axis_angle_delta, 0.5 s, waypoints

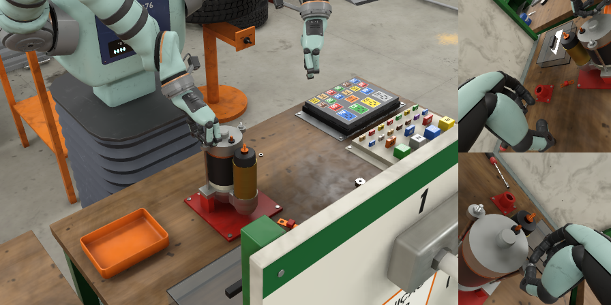R 422 -49 180, 0 0 -100, 100 8 0, 0, tips 14 29 91, 16 47 92, 6 37 57. L 443 212 252, 0 0 -100, -77 64 0, 15, tips 14 -20 91, 14 -59 92, 6 -37 62. Base. Camera 1133 -520 795, -64 48 -60, 62 79 -3

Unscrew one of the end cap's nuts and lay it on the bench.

right position: -0.1 0.1 0.0; rotation: 0.00 0.00 1.00 60.7; gripper: 0.0; thumb: 0.2 0.8 -0.4; index: 0.1 -0.8 -0.5; middle: 0.0 0.0 -0.3
left position: 0.0 0.0 0.0; gripper: 1.6; thumb: 0.0 0.0 0.0; index: 0.0 0.0 0.0; middle: 0.0 0.0 -0.1
base: 0.0 0.0 0.0
